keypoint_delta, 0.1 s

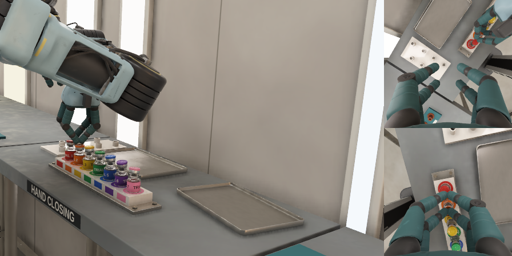R -256 240 1107, -12 97 21, 87 0 50, 0, tips 19 -7 130, 19 5 130, -19 6 130, -19 -7 130. L -335 127 1249, 25 97 -8, -27 -1 -96, 31, tips 19 24 131, 19 -24 131, -19 -24 131, -19 24 131. Base. Camera 332, 1 18 98, 100 -7 0

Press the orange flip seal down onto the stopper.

R508492492499500501499500501t500502499i500496498m500497499r500504499 L501500501501501505498501496t500500500i500500500m500500500r500500500 B500500500
